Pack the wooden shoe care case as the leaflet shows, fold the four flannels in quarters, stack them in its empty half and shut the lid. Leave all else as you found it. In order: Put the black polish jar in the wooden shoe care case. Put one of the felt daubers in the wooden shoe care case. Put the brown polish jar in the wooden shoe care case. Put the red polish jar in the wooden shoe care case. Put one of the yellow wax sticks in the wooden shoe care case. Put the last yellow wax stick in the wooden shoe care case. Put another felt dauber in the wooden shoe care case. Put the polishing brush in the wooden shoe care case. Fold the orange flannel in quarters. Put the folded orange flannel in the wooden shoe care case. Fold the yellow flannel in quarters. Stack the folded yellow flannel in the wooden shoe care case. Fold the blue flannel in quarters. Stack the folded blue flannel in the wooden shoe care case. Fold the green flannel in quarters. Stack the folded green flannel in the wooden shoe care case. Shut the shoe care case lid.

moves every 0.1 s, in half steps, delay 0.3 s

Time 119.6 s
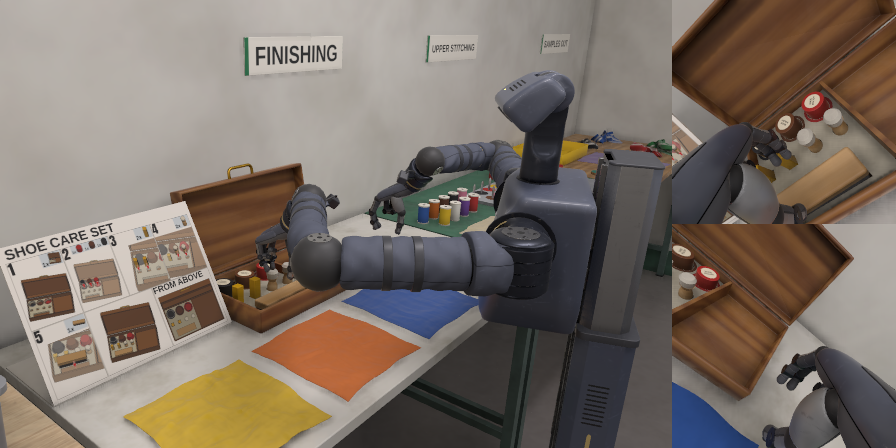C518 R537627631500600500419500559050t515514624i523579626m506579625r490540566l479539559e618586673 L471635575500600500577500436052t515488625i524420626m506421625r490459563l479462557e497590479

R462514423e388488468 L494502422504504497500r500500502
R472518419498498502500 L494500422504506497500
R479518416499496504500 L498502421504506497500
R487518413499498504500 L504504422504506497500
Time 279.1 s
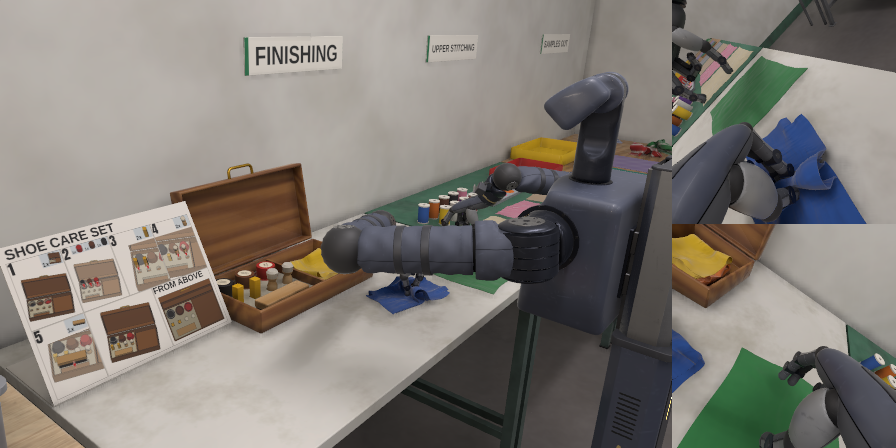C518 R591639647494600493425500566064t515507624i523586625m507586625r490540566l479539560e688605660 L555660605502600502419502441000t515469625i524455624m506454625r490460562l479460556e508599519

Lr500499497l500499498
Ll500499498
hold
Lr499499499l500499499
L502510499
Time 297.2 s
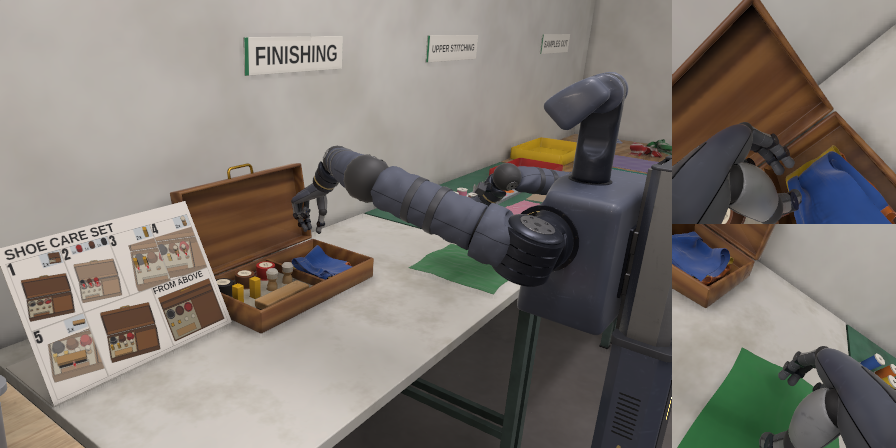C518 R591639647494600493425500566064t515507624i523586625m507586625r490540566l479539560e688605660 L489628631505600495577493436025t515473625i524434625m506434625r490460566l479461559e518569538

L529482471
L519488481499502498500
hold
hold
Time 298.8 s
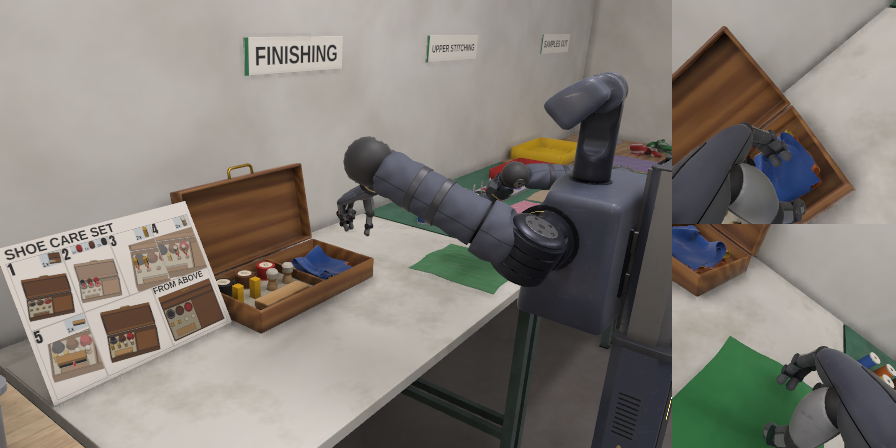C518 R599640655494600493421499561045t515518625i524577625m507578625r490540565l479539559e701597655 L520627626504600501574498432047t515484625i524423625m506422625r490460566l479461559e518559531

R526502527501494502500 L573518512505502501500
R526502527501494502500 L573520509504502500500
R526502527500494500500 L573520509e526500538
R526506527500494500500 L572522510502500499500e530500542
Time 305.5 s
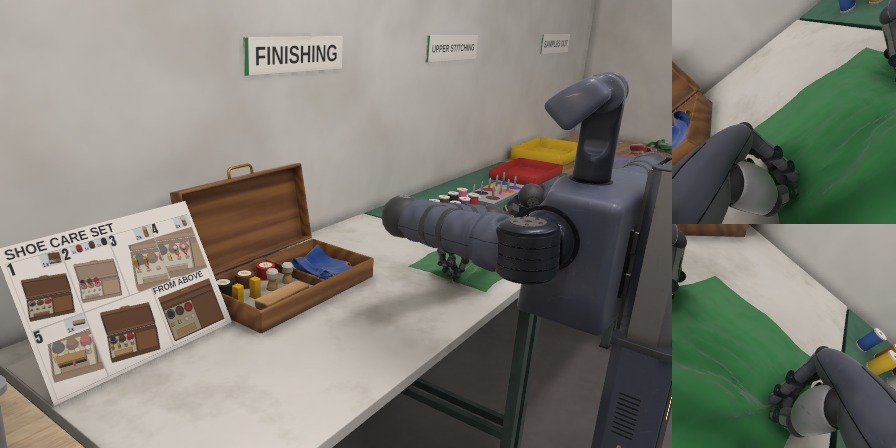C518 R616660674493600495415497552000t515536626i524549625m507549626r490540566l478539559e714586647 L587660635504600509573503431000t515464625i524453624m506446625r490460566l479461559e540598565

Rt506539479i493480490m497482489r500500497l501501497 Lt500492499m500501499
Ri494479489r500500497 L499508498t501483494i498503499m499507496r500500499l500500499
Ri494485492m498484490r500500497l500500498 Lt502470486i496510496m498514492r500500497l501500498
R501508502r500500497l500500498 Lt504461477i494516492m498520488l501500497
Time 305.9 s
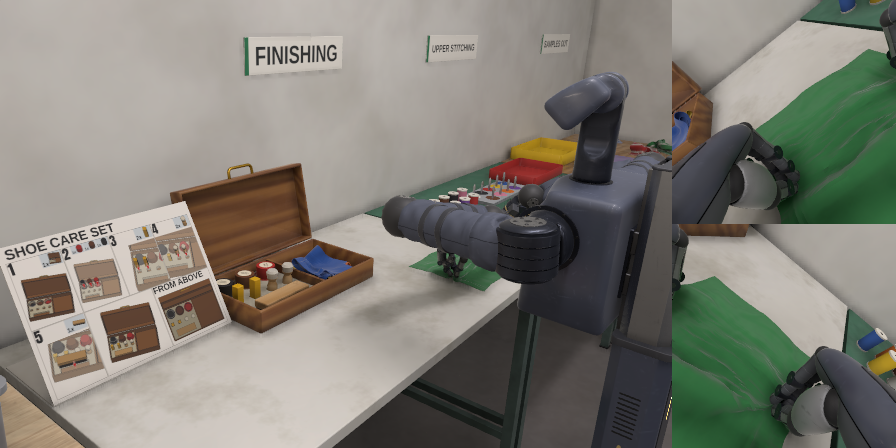C518 R616660674493600494415497552000t514540624i523547625m506546624r490540564l479540557e714586647 L587660636504600509573503431000t516461626i524453624m507449626r490460566l479461559e540597565

Rr500500497l500500498 L497508499t504462478r500500497
R502506503l500501498 L497510499i493516492r500500497l501499497
Rr500501497l500501498 Lm498520489
R502508503l500501498 Lr500500497l500500498
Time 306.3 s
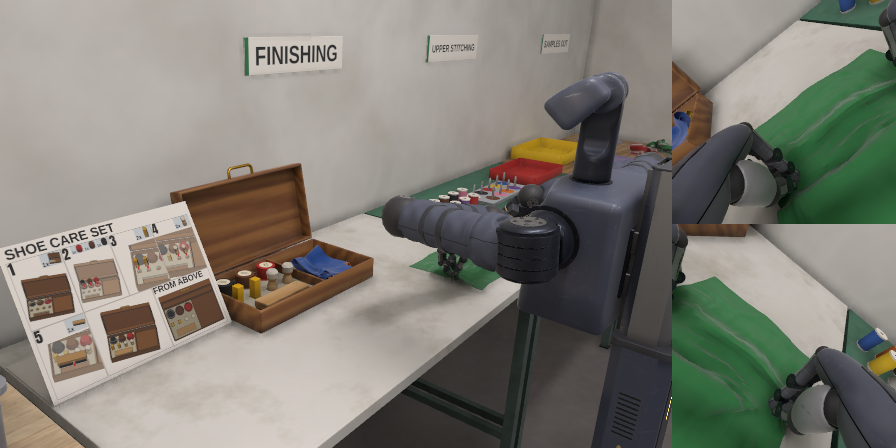C518 R616660674493600495415497552000t514541624i523543623m506546624r490540560l479540555e714586647 L587660636504600509573503431000t516457624i524453625m506448625r490460563l479461557e540597565

Rl500501498 Ll500500498
Rr499501499 L499510498r500499497l500500498
Ll500499498
Rr499501499 Lr500499498
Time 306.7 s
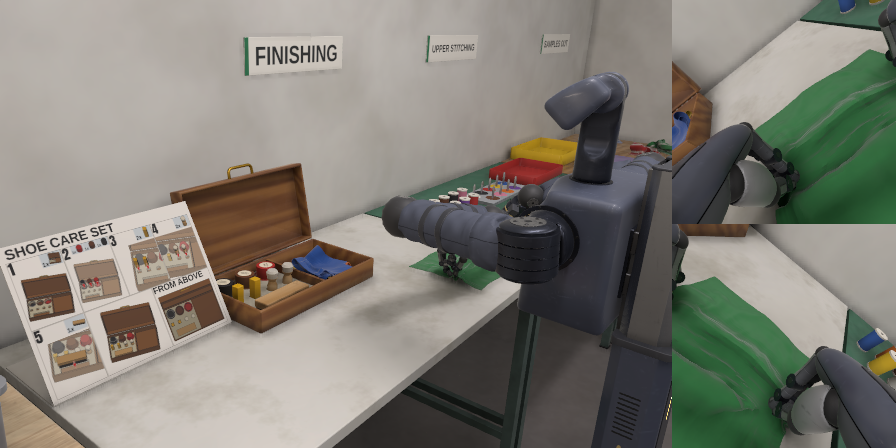C518 R616660674493600494415497552000t514541624i523543623m506546624r490541557l478541552e714586647 L587660636504600509573503431000t516457624i524453625m506449625r490460560l479461554e540598565

Rr500502499 Lr500499498l500499499
Ll500499499
Lr500499499
Lr499499499
R502506503 Ll500499500
hold
R502508503 Lr500499500
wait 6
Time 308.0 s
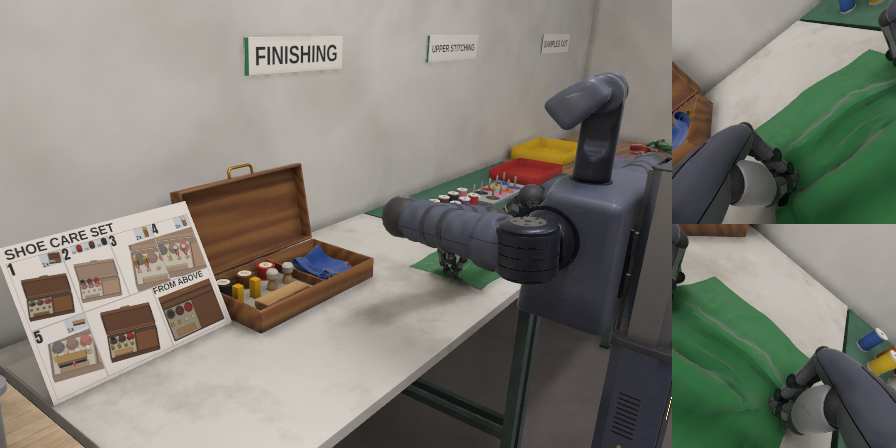C518 R616660674493600494415497552000t514541624i523543623m506546624r490543556l478542551e714586647 L587660636504600509573504431000t516457624i524453625m506449625r490457556l478458551e540598565

hold
hold
R499502503500500500500 L499502503500500500500
hold
L498502501
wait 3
R500500500 L500500500
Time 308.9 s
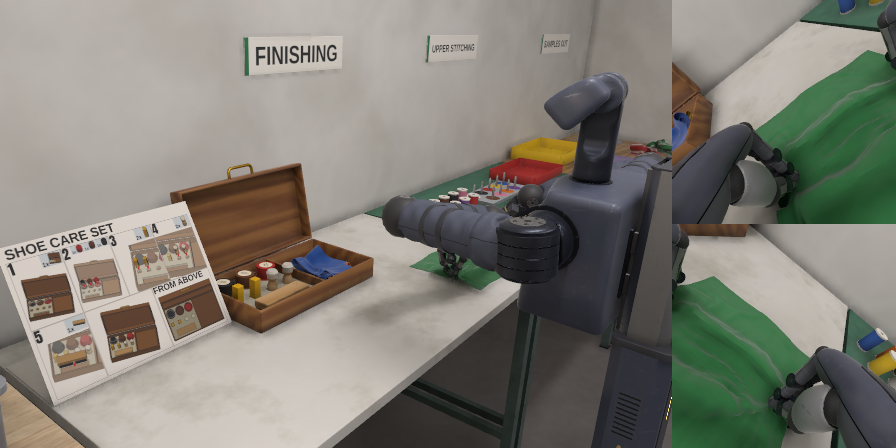C518 R616660674493600494415497552000t515544623i523544624m506545624r490543556l478542551e714586647 L587660636504600509573504431000t516457624i524453625m506449626r490457556l478458551e541598565

hold
hold
hold
Rt505533481
R500502500t504525487i496492496m499491494r500499501l500500501 L499504498t503471485i496510495m499513492r500501501l501501501
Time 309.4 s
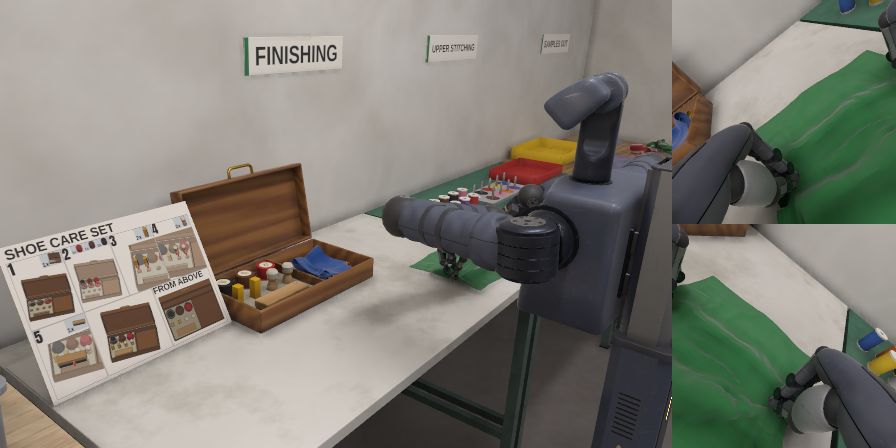C518 R616660674493600494415497552000t515544623i523544624m506545624r490543556l478542551e714586647 L587660636504600509573504431000t516457624i524453625m506449626r490457556l478458551e540598565

R503504501t501500498i500510501m501512500r500499502 L498508497t501497496i500493500m500494498r500500503l501502503e498516497
Rt501476502i502529503m501528503r500498505l501497505 L498508497497500499500t500523500i502470502m501476500r500502508l501501505e497520495
Rt501470502i502530501m501529502r500498509l501498505 Lt500530501i503468502m502472501r500501505l501502507
Rt500471501i500523499m500525500l500499503 Lt499534501i500471499m501472501
R500506500499502498500t499479500i499515498m499523499l500500502 Lt499528499i498484497m501480499r500500502
Rt499485499i499505499m499511499l500500502 L502508499t499522498i498497499m500493500
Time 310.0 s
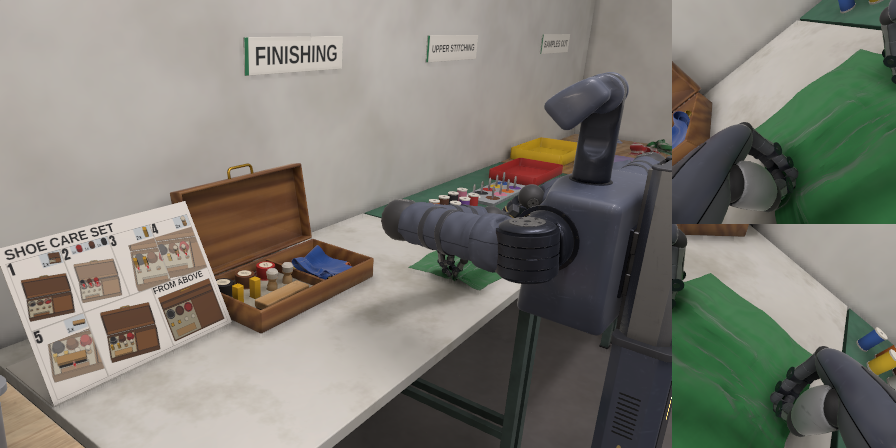C518 R617661674493600495415497552000t515541623i523556626m506555624r490542558l478541553e714586647 L587660635504600509572503431001t516459623i524445625m505442624r490458560l479460554e540600565

Rt499489499i500502500m500502500 Li499502500m500502500r500500502l500500501
Rt499492499m500495500l500500502 Lt499510499i500502501m500502501r500501502
Rt500503500m500500501 Lt500486501i500507500m499505500r500501500l500500499
Rt500515500i500496500m500498500r500500499l501500500 Lt501467499i499513499m499511499r500500497l500500497
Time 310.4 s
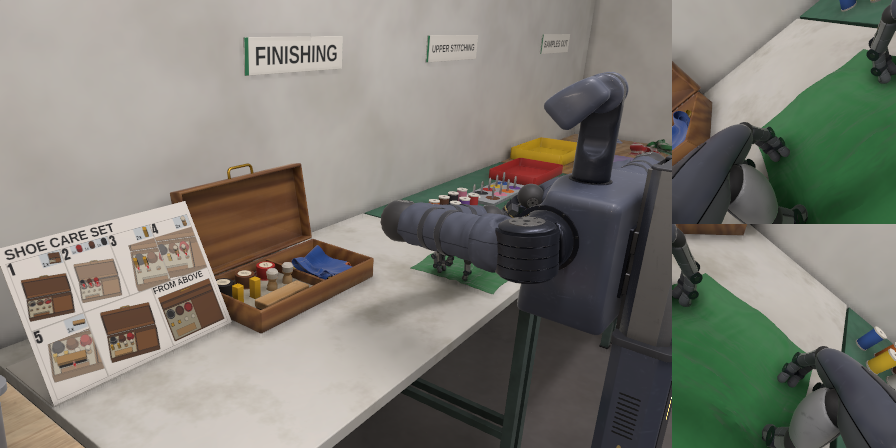C518 R616660674494600494415498553056t515513624i523582625m506586625r490540566l478540557e714586647 L587660636504600508573502431064t515493623i524416624m507413624r490459564l479461559e540600565

Rt501526498i499491499m500494499r500500497l501500498 Lt503456494i499518497m499516497l501500497
Rt502530495i499488499m500489498 Lt503463491i499516496m500515496r500500497l501499497
Rt501518497r500500497l501500498 Lt499518502i501489501m501493502r500500502l500500502
Rt500505500i500495500m500495500r500500497l501500498 Li501483503m501485504r500500502l500500502
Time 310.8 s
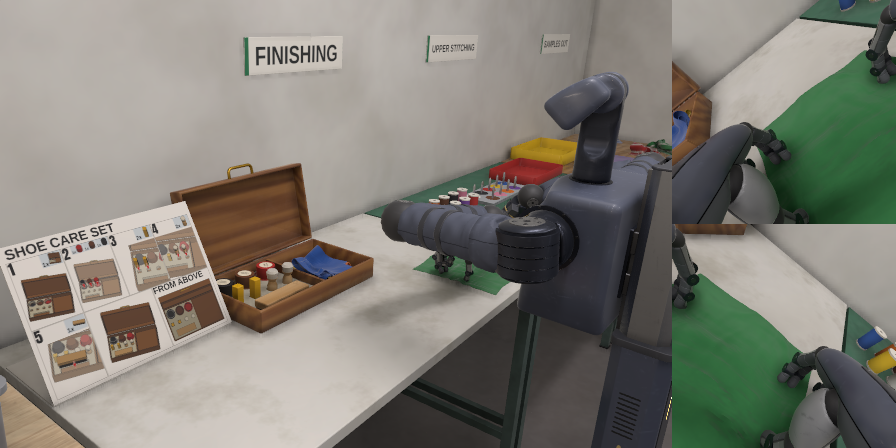C518 R617660674494600494415498553055t515511624i524580625m506583625r490540566l478540559e714586647 L587660635504600508573502431050t515488624i523425625m506420625r490459564l479461558e540600565

Rt499496502m500498501l500500498 Lt498527506i501483503m500482505r500500502l500501502
Rt499494502r500500497l500500498 Lt499519502m500488502r500500502l500500501
Rt499495502i501500501m500500501l500500498 Lt499515501i500499500l500500501
Rt499495502r500501498l500501498 Lt499515500m500496500
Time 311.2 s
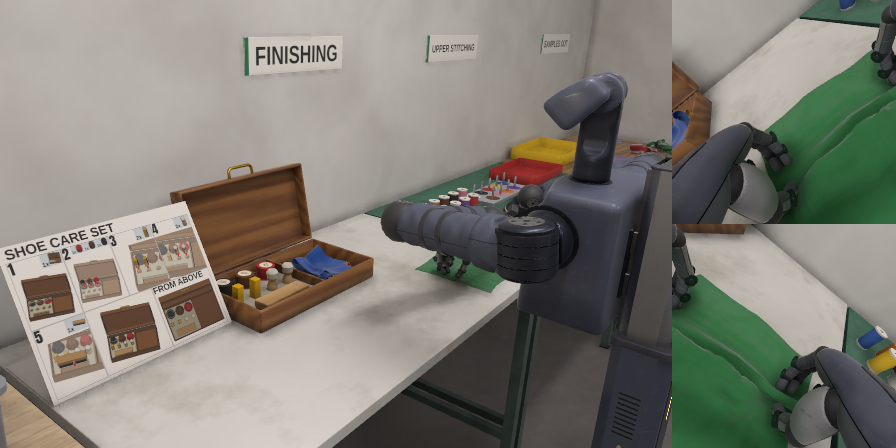C518 R617661674494600494415498553018t517537620i523569624m506573623r490540562l479540556e714586647 L587660636504600508573503431032t516472622i523425625m506425624r490459564l479461558e540600565

Rm500501501l500501500 Lt499515500m500497500
Rr500501501l500500501 Lt499513500m500499500
Rm500500501r500500503l500499502 Lm500504499
R501502502t499497501l500499503 Lm500505500
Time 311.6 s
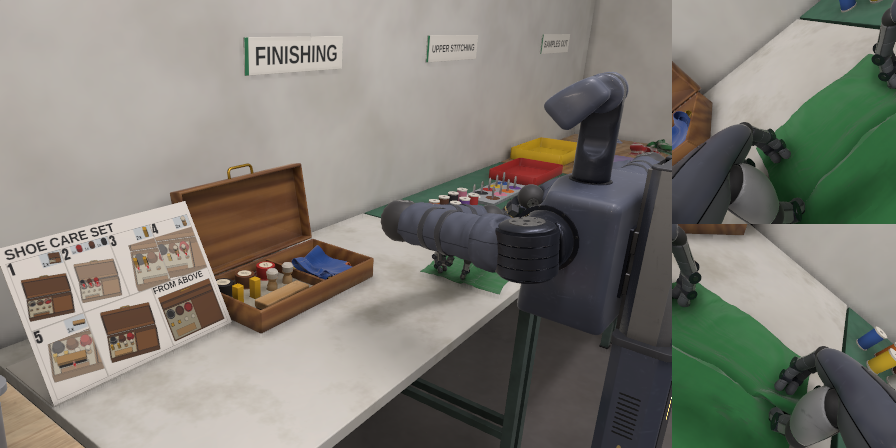C518 R616661674493600494415497553022t516532623i523568625m506572624r490540559l479540553e714586647 L587660636504600508573503431052t516484624i523419625m506416626r490459566l478461559e540600565

Rr500500503 L501506497t498504501m500504500e502514499
R501502502l501500502 Lt498502501e500522496
R501500502r500500502 Lt498500500e500522496
L500504500t498499500e500522496
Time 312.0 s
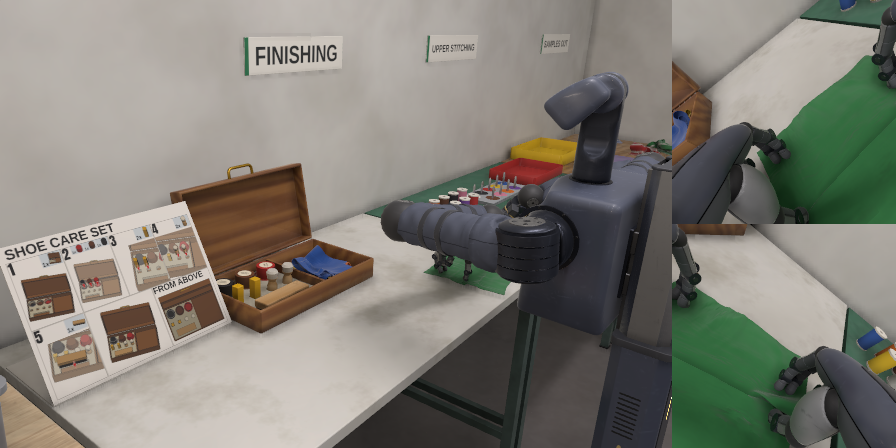C518 R616661674493600494415497553024t516531623i524568625m506572625r490541561l478540555e714586647 L587660636505600508573502431059t516493624i523419625m506418625r490459566l478461559e540600565

Rl500500501 Lt498498500e499522494
R498498501 L499502498t498497500
Rr500500501 Lt498496500e499518494
R500496500t500499500 L497500499t498496500e501524495
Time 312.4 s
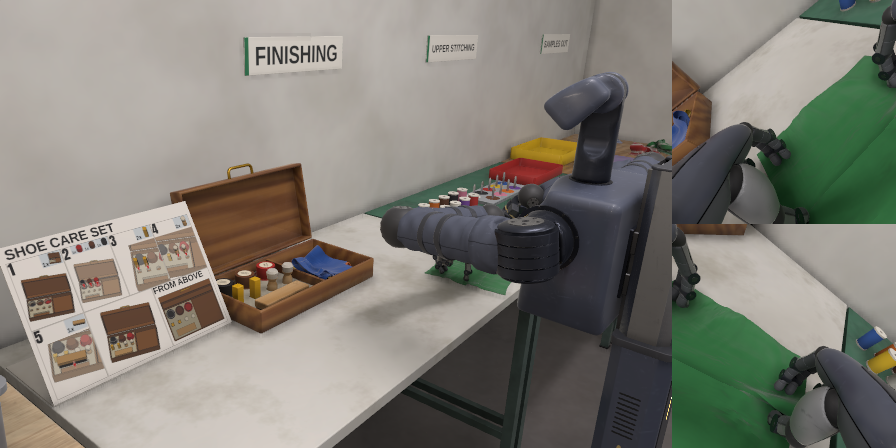C518 R617660674494600494415498553025t516530624i524568625m506572625r490541564l479540557e714586647 L587660635505600508573502431058t515493625i523419625m506420626r490459566l478461559e540604564

R500496500t500491500i500505500m500501500r500500502l500500502 L497498499t499496500e501522495
R500494500t500484500i500512500m500509500 L498496501t499496499e502518496
R500494500 L500494500t500497499e503514498
R500492500t500492500i500507500m500506500 L499492498t501499500e503514498
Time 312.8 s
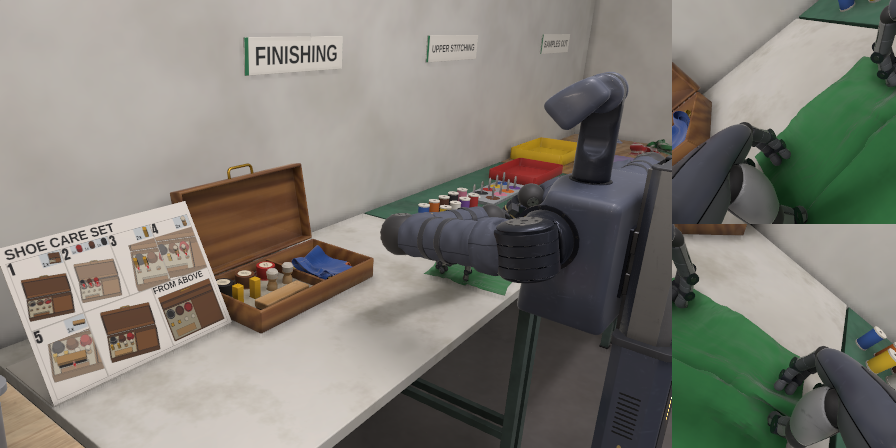C518 R617660674494600494415498553026t515529624i524568625m506572625r490541564l479539558e714586647 L587660635505600508572502431056t514490625i523419625m506420626r490459566l478461559e540608563

R500490500 L499490498e500514496
R500490500 L499492498t501501500e501510497
R500492500 L500492500
R500494500 L500494500
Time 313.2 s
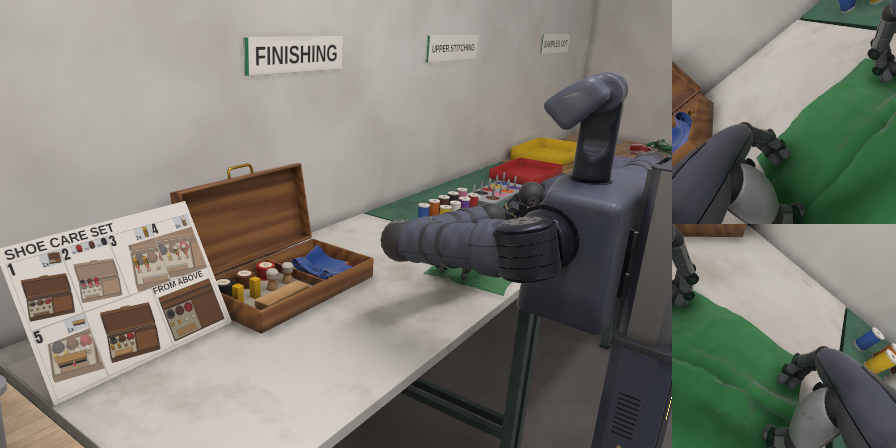C518 R617659674494600494415498553051t515514624i524580625m506580625r490541566l479539560e714585646 L587659635504600508573502431052t514486624i523419625m506420626r490459566l478461559e540611562

hold
hold
R500492500 L500492500
R500484500 L500482500
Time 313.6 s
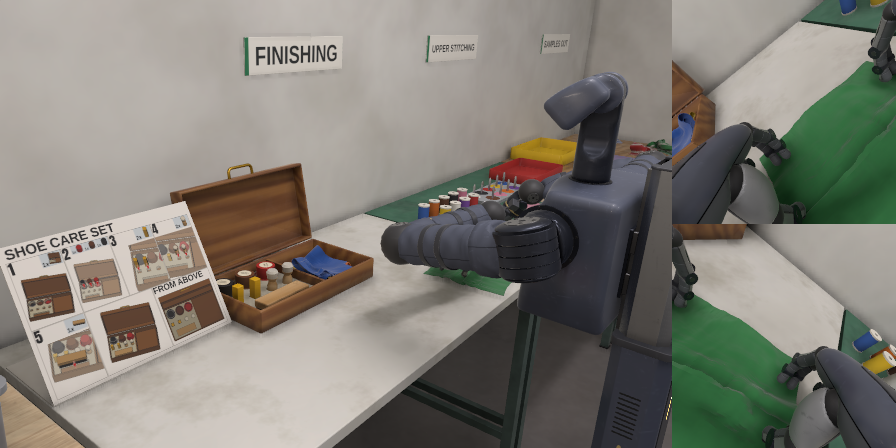C518 R617657674494600494415498553052t515513624i524580625m506580625r490541566l479539560e715585646 L587657635504600508573502431053t514487624i523419625m506420626r490459566l478461559e540612562

R502476499 L502476499
R502474499 L501474497
R500476500 L499476498
R499480498 L500480500
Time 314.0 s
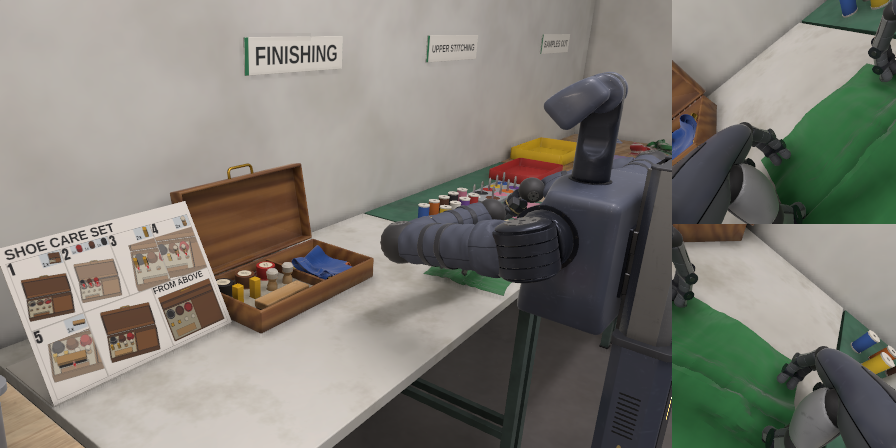C518 R617655675494600494415498553052t515513624i524580625m506580625r490541566l479539560e715584646 L586655635504600508573503431053t514487624i523419625m506420626r490459566l478461559e540611562

R499488498 L500488500
hold
R500500500
hold
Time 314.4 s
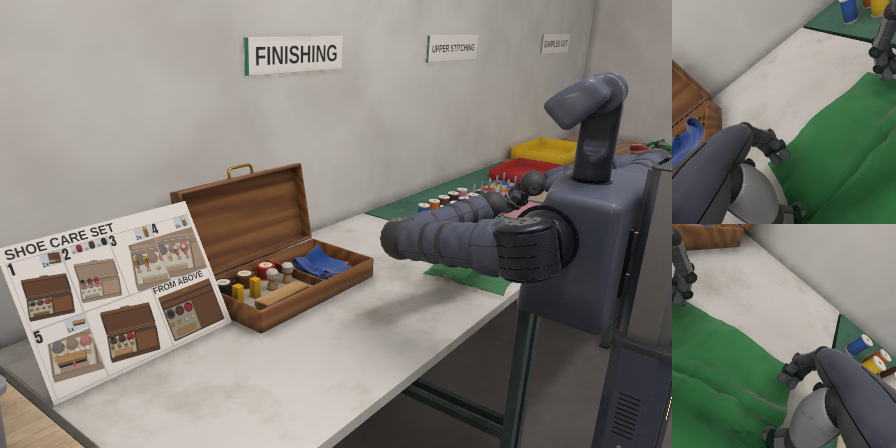C518 R617650674494600494415497553052t515513624i524580625m506580625r490541566l479539560e716583645 L587650635504600508573502431053t514487624i523419625m506420626r490459566l478461559e540609563

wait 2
R497500499 L497500499
R496500500500498500500 B500500497
R495500499 L496500498500498500500 B500500494
R495500499 L496500498 B500500491
R489500497500498500500 L492500495500498500500 B500500489
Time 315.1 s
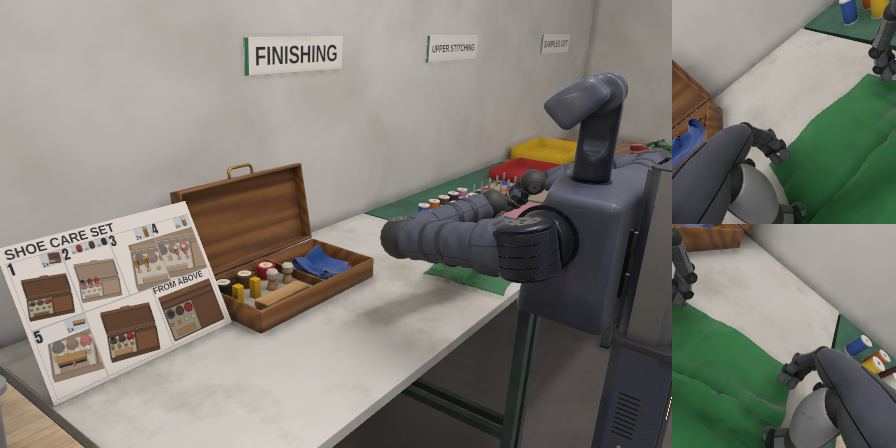C518 R617650674494600494415498553052t515513624i524580625m506580625r490541566l479539560e716583645 L586650635504600508573503431053t514487624i523419625m506420626r490459566l478461559e540609563

R485498498500496500500 L490500495500498500500 B500500486
R479498497500496500500 L486500493500496500500 B500500484
R476500496500496500500 L483500492500496500500 B500500482
R471500496500494500500 L479500490500494500500 B500500481
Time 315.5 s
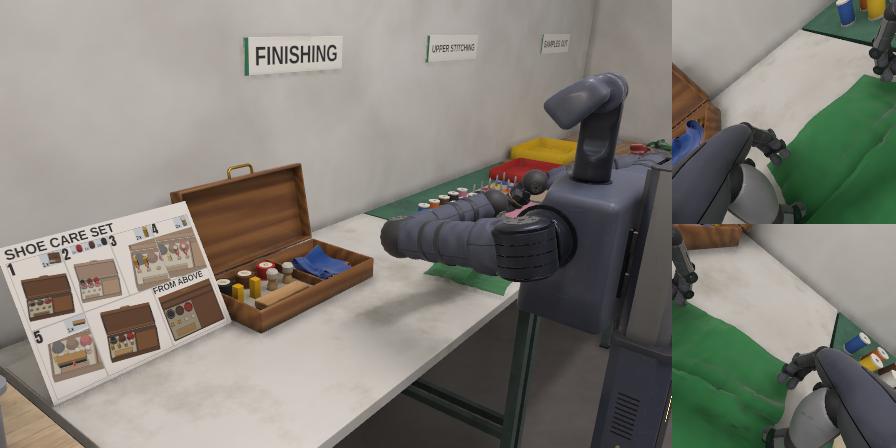C518 R618650675494600494416498553052t515513624i524580625m506580625r490541566l479539560e718584644 L588650636504600508572503430053t514487624i523419625m506420626r490459566l478461559e540609564

R468500496500494500500 L475500488500492500500e483494490 B500500479
R465500496501494502500 L473500487500492500500 B500500478
R462500496501492502500 L472500486500492500500 B500500477
R458500494500492500500 L471500485500492500500 B500500476
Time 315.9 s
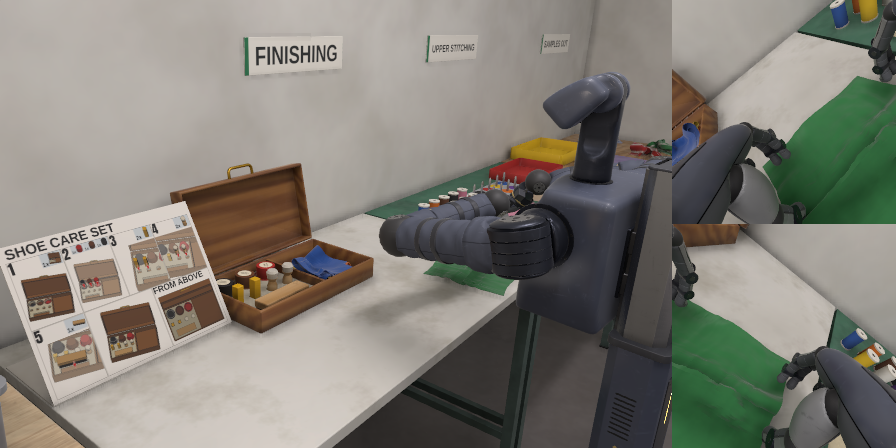C518 R621650675494600494416498555052t515513624i524580625m506580625r490541566l479539560e720588643 L590650636504600508571502429053t514487624i523419625m506420626r490459566l478461559e540610568

R457500494500492500500 L468500485500492500500 B500500476
R457500494500490500500 L467500485500492500500 B500500476
R455498494500490500500 L467500486500492500500 B500500477
R454498493500492500500 L468498485500492500500 B500500478
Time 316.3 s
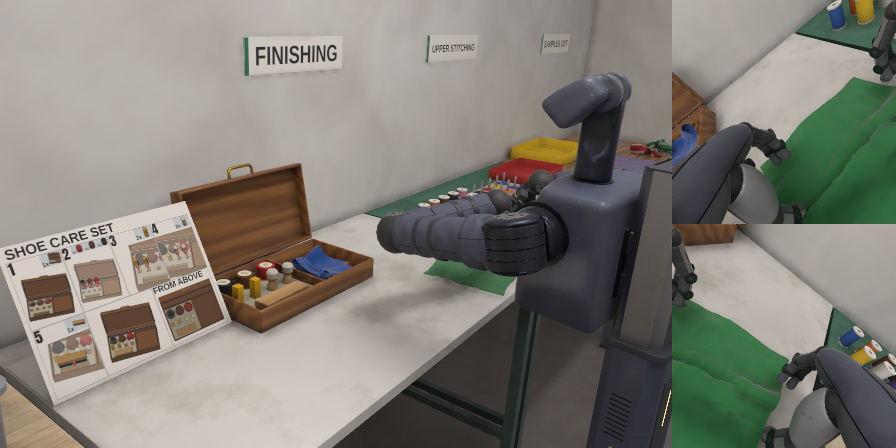C518 R623650675493600494417497556052t515513624i524580625m506580625r490541566l479539560e723594642 L591650637504600508570503429053t514487624i523419625m506420626r490459566l478461559e538609571

R455500495500492500500 L467500484500490500500 B500500480
R456500495500492500500 L469500485500490500500 B500500482
R459500495500492500500 L469500485500492500500 B500500484
R465500496500492500500 L473500487500494500500 B500500485
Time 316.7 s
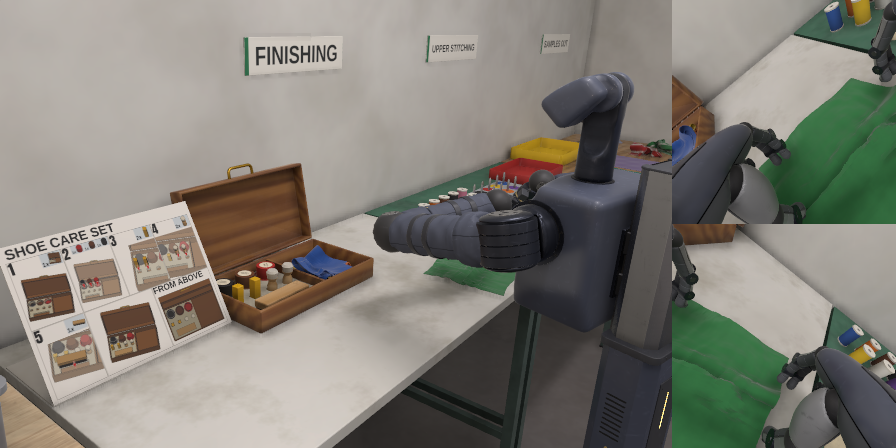C518 R623650675493600494417497556052t515513624i524580625m506580625r490541566l479539560e723601641 L591650637505600508569503428053t514487624i523419625m506420626r490459566l478461559e536610575

R467500496500494500500 L477500489500494500500e484494490 B500500487
R472500495500494500500 L480500492500494500500 B500500490
R476500497 L481500491499496501500 B500500493
R479500497500496500500 L484500491499496501500
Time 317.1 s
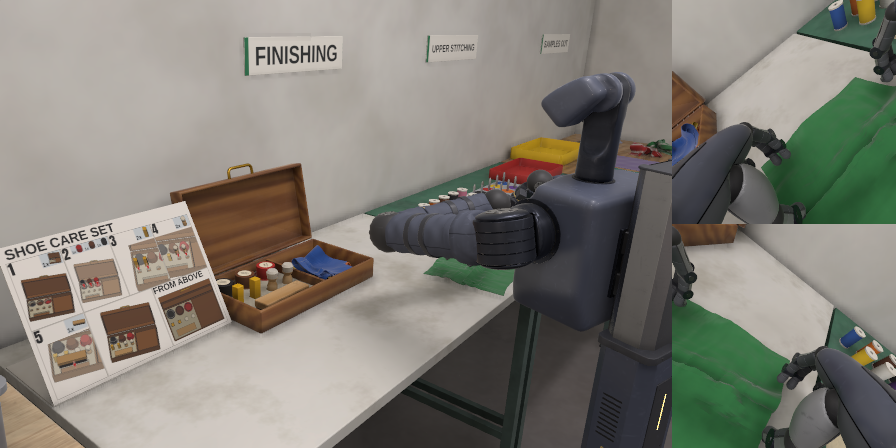C518 R622650675493600494417498555052t515513624i524580625m506580625r490541566l479539560e722606641 L590650637505600508570503429053t515487624i523419625m506420626r490459566l478461559e535611577

R483498498 L487500493500496500500
R487498499501498501500 L490500496
R491500498501498501500 L494500497500498500500
R494500497 L497498497
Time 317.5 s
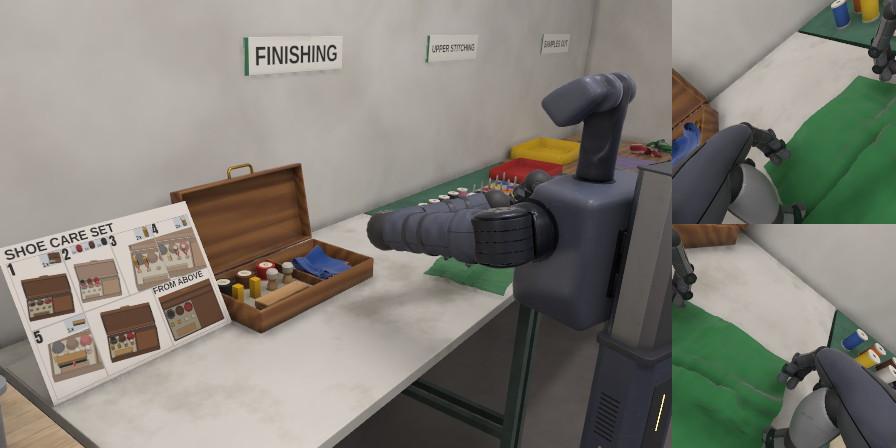C518 R620650675493600494416498554052t515513624i524580625m506580625r490541566l479539560e720609642 L589650636504600508571503430053t515487624i523419625m506420626r490459566l478461559e533610577

hold
L500500500
hold
hold
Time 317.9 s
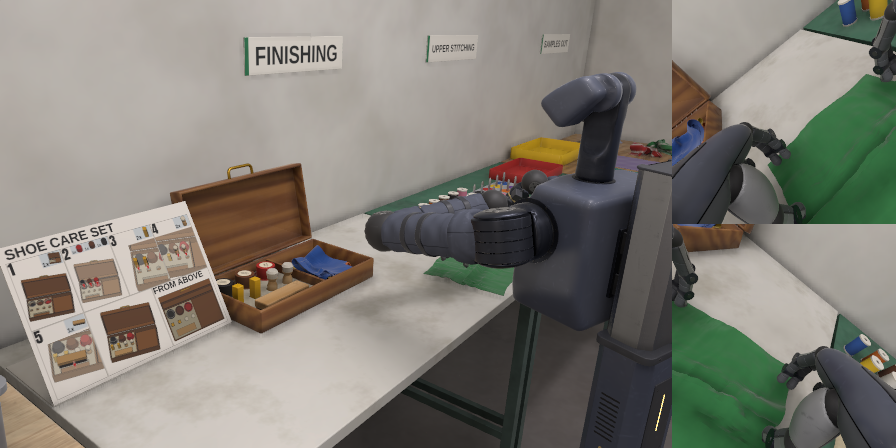C518 R617650674493600494415497553052t515513624i524580625m506580625r490541566l479539560e718609642 L587650635504600508572503431053t515487624i523419625m506420626r490459566l478461559e532610577

R492500503500498500500 L508500494500498500500e506496505
R483498506499496499500 L516498488e507488510
R472498510499494499500 L528498482499496499500e512476516
R465498511500490497500 L535498480499494499500e522472523
R462498512500490497500 L539498476499494499500e527474524
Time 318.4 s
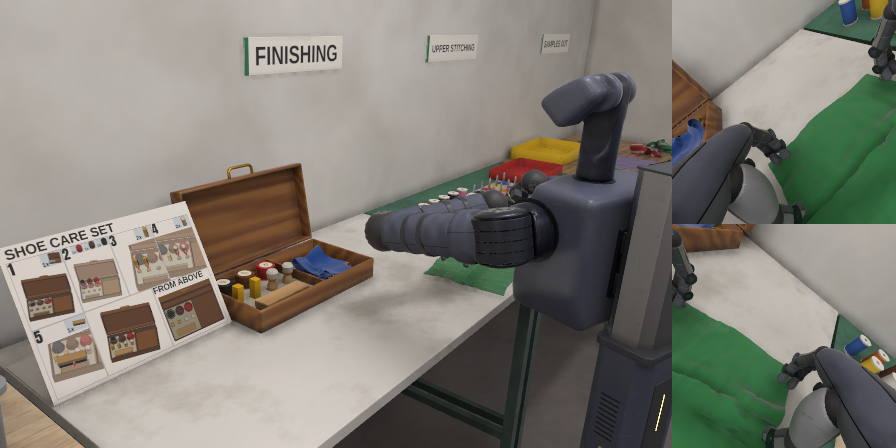C518 R617650675493600494415497552052t515513624i524580625m506580625r490541566l479539560e718610643 L588650635504600508573503432053t515487624i523419625m506420626r490459566l478461559e532610577

R461498507499490499500 L539496476499494499500e529474524
R462502497499492499500 L540498477499492499500e531486523
R463504487 L542500481499492499500
R468506479 L543502491
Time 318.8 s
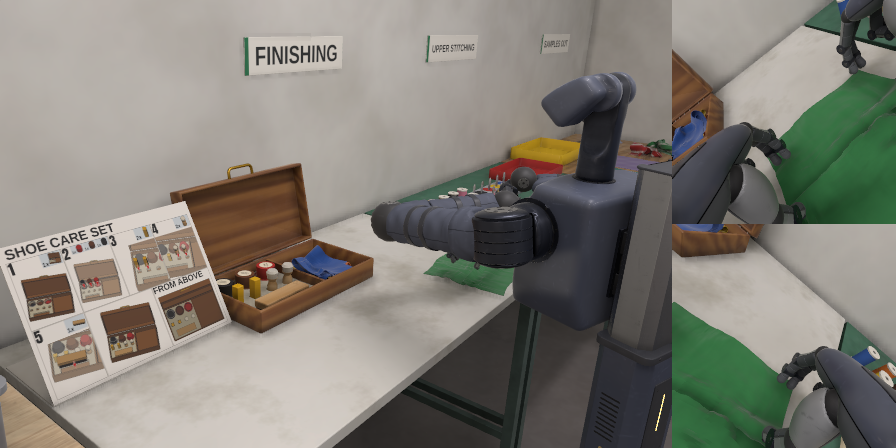C518 R610649677495600493412499547052t515513624i524580625m506580625r490541566l479539560e710612647 L594650631504600508575502434053t515487624i523419625m506420626r490459566l478461559e536605581

R473506473 L543504501499498499500
R475506469 L540508512499498499500
R475510469 L538510521
R479514473 L535514524
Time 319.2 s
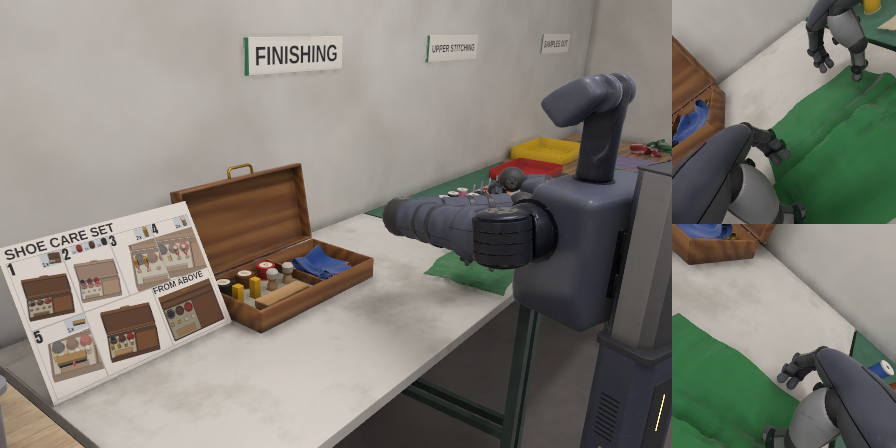C518 R602650675496600492410500544052t515513624i524580625m506580625r490541566l479539560e703614649 L603649627505600507578501438053t515487624i523419625m506420626r490459566l478461559e544604586

R482520475 L531520523
R489526485 L519526515
R494528495 L507530507e510508501
R499524499 L501526501
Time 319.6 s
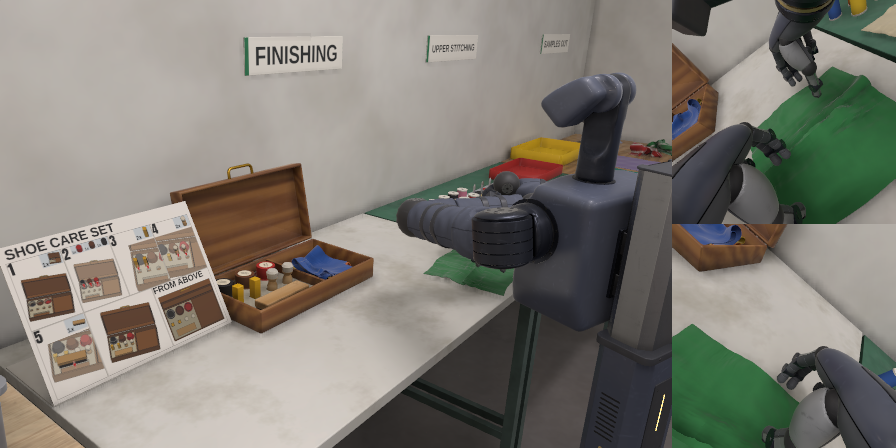C518 R597652669496600492410500544052t515513624i524580625m506580625r490541566l479539560e699616649 L611652631505600507579500438053t515487624i523419625m506420626r490459566l478461559e552606589

R500516500 L500518500
L500510500
R500502500
R500500500
